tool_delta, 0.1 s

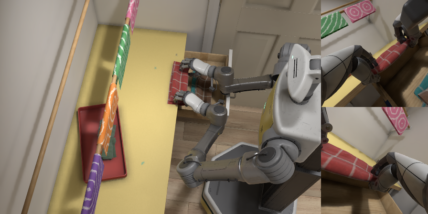R 130 1678 1112, -54 79 30, -69 -61 39, 30, tips 15 28 134, 25 72 136, 7 74 136, -11 71 131. L 106 1678 939, -51 79 35, 65 62 -44, 29, tips 15 -29 134, 25 -73 135, 6 -74 136, -12 -70 132. Base. Camera 2441, 0 88 47, 100 0 0

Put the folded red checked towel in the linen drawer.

R498501498500500500491t501504500i500493499m500494500r500495500 L502500497500500500492t501496500i500504500m500506500r500507499 B500500500
